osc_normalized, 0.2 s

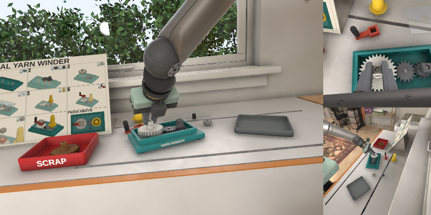R 452 429 70, 64 22 -74, 32 -95 0, 15. Camera -106 393 242, 97 0 -24, -2 -100 -9

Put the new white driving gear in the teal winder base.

[0.004, 0.004, -0.028, 0.000, 0.000, 0.000, 0.99]
